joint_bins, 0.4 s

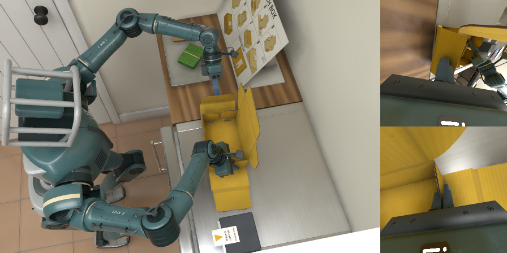R joints 118 26 -125 97 -100 57 -101, 578 -131 20, 53 -4 -85, -8 -100 1, 2. L joints 108 37 -105 69 140 -73 23, 563 131 107, -1 -64 -77, -4 -77 64, 0. Torso joints 252. Base. Camera 373 -557 1262, 5 44 -89, 98 -18 -3

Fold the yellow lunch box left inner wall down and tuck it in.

128 128 128 128 128 128 128 0 127 119 131 128 126 132 135 114 128 128 128 128
